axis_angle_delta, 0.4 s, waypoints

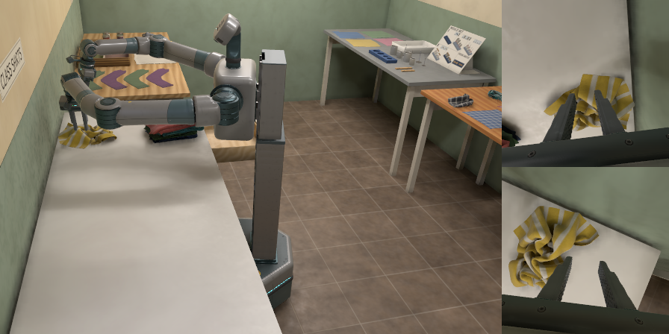R 807 -250 943, 23 7 -97, 49 -87 5, 50. L 746 -25 896, 8 -31 -95, 99 12 4, 35. Base. Camera -16 1919 1805, -1 -87 -49, -100 -1 4

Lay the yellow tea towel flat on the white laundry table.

right position: 0.8 -0.7 -0.7; rotation: 0.16 -0.11 -0.98 4.6
left position: 1.3 -0.5 -1.1; rotation: -0.52 -0.44 -0.73 1.9
base: 0.0 0.0 0.0
